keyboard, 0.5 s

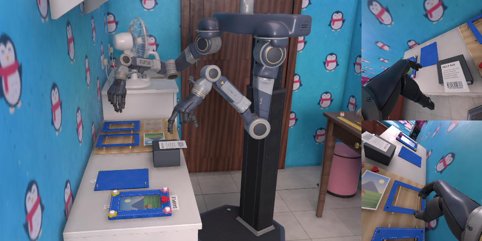R -294 477 1565, 1 100 0, -19 0 -98, 39, tips 15 19 125, 24 73 126, 7 73 125, -10 40 66, -22 39 60. L 9 462 1252, 0 100 0, 87 0 50, 96, tips 15 12 123, 23 -106 124, 6 -106 125, -10 -41 66, -22 -39 60. Base. Camera 640, 0 33 94, 100 0 0

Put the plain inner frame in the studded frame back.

R> a15 f91 w7 q15 x3 thumb 0 1 0 middle 0 1 0 little 1 0 0
